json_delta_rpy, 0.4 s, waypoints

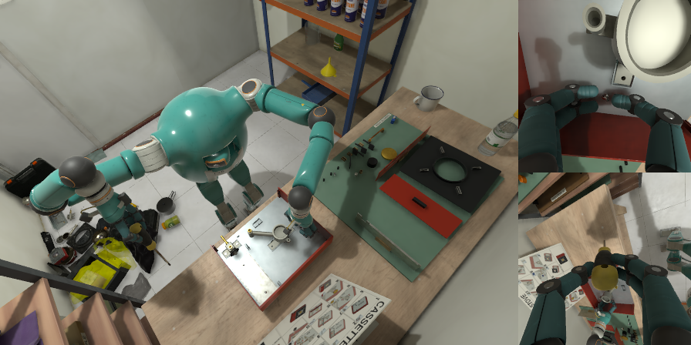R 362 -370 298, 34 -2 -94, -91 23 -34, 22, tips 0 -21 144, 12 16 146, -12 20 146. L 559 54 28, 0 -1 -100, -98 -18 0, 16, tips 0 17 129, 12 -16 131, -12 -16 130. Base. Camera 836 -185 972, -50 24 -83, 60 79 -13

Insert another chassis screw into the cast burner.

{"right": {"position": {"x": -0.2, "y": -0.1, "z": 0.3}, "grip": 0.06, "thumb": {"thumb_x": 0.0, "thumb_y": 35.3, "thumb_z": -19.1}, "index": {"index_x": 0.0, "index_y": -32.9, "index_z": -18.9}, "middle": {"middle_x": 0.0, "middle_y": -32.6, "middle_z": -17.7}}, "left": {"position": {"x": -0.1, "y": 0.2, "z": -15.7}, "thumb": {"thumb_x": 0.0, "thumb_y": 0.1, "thumb_z": 0.0}, "index": {"index_x": 0.0, "index_y": -0.1, "index_z": -0.7}, "middle": {"middle_x": 0.0, "middle_y": -1.3, "middle_z": 1.2}}, "base": {"forward": 0.0, "left": -0.1, "turn_left": 0.0}}
